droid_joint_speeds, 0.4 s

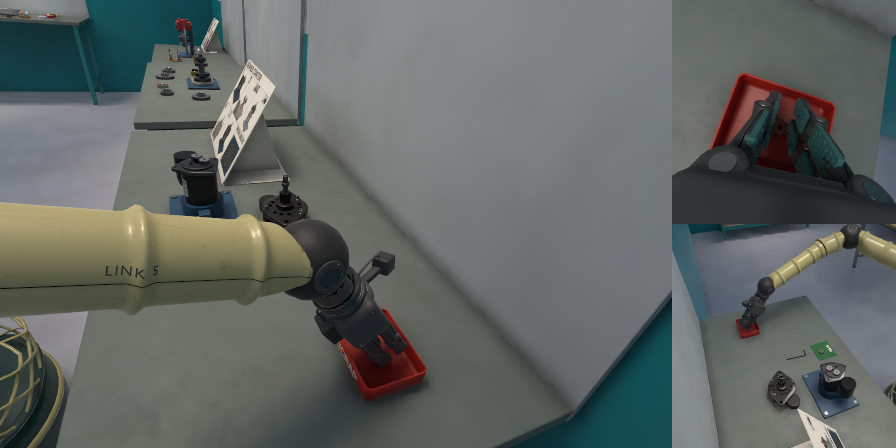R joints 125 63 33 76 -76 -37 13, 883 -709 35, 56 -6 -83, -10 -99 0, 21. Torso joints 480. Base. Camera 608 -959 464, 47 70 -53, 86 -50 9

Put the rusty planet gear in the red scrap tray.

[0.02, 0.00, -0.01, 0.00, 0.01, -0.01, -0.01, 1.00, -0.001, 0.000, 0.000, 0.000]
